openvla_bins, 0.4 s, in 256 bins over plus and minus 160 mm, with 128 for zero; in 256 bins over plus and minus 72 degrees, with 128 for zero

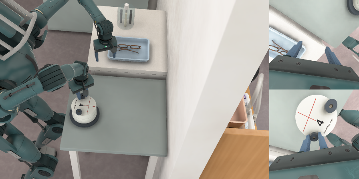R -255 29 1736, -7 59 80, -84 40 -37, 26. L -150 -168 1832, -6 59 81, -95 22 -23, 80. Base. Camera 2347, 7 -59 -80

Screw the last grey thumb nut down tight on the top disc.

128 128 128 128 128 128 89 128 128 128 128 128 128 184 128 128 128
